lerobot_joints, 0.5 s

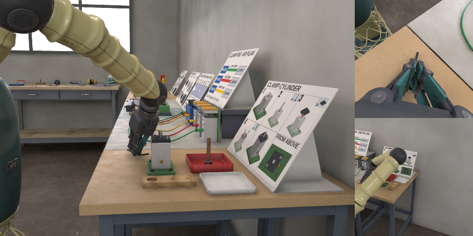R joints 131 17 55 107 -20 -54 99, 568 140 31, -35 37 -86, 74 68 -1, 5. Torso joints 425. Camera 810 -923 315, -9 98 -16, 100 9 1
{"j1.pos": 131.2, "j2.pos": 16.8, "j3.pos": 54.8, "j4.pos": 107.5, "j5.pos": -20.1, "j6.pos": -54.0, "j7.pos": 98.6, "grip.pos": 4, "t1.pos": 425.1}

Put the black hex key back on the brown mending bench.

{"j1.pos": 130.6, "j2.pos": 16.9, "j3.pos": 54.8, "j4.pos": 107.5, "j5.pos": -20.2, "j6.pos": -53.4, "j7.pos": 98.3, "grip.pos": 0, "t1.pos": 425.2}
